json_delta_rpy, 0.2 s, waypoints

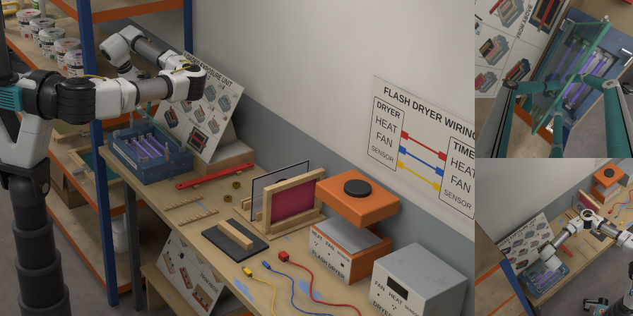R 591 -105 202, 33 -23 -92, -75 53 -40, 27, tips 0 7 193, 17 20 200, -17 20 200. Base. Camera -1400 -1221 1331, 81 31 -50, 37 -93 1

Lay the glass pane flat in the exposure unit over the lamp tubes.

{"arm": {"position": {"x": -5.5, "y": 5.6, "z": -8.2}, "rotation": {"roll": -0.1, "pitch": 0.0, "yaw": 0.0}, "grip": 0.17, "thumb": {"thumb_x": 0.0, "thumb_y": 0.5, "thumb_z": -1.2}, "index": {"index_x": 1.5, "index_y": 1.2, "index_z": 0.0}, "middle": {"middle_x": -1.4, "middle_y": 1.2, "middle_z": 0.0}}}
